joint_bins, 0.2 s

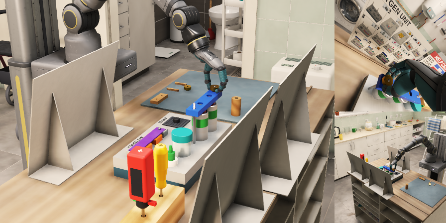R joints 9 40 -10 79 7 26 1, 623 -151 175, -2 2 -100, 94 -35 -3, 20, tips 10 25 103, 20 57 104, 5 57 104. Torso joints 583. Base. Camera 1119 -1451 689, -41 82 -39, 90 44 -1

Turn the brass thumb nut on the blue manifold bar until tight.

86 156 74 103 121 171 228 17 128 128 128 128 127 128 128 127 128 128 128 128 128
